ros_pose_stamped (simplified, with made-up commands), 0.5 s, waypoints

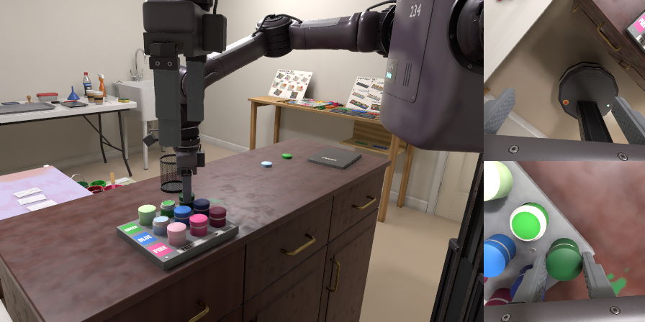R 551 -175 59, 0 0 -100, 26 -97 0, 39. L 450 245 342, 0 0 -100, 0 -100 0, 110. Base. Camera 355 632 429, 7 -95 -32, -100 -8 3
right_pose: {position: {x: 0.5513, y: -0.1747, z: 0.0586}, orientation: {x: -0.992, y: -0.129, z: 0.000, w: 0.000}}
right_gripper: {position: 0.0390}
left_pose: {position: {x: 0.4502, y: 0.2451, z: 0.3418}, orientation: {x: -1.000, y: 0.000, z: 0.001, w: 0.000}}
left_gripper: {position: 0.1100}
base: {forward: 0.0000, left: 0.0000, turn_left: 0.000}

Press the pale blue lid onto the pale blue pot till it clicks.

right_pose: {position: {x: 0.5495, y: -0.1770, z: 0.0790}, orientation: {x: -0.992, y: -0.129, z: -0.001, w: 0.000}}
right_gripper: {position: 0.0490}
left_pose: {position: {x: 0.4504, y: 0.2452, z: 0.3417}, orientation: {x: -1.000, y: 0.000, z: 0.001, w: 0.000}}
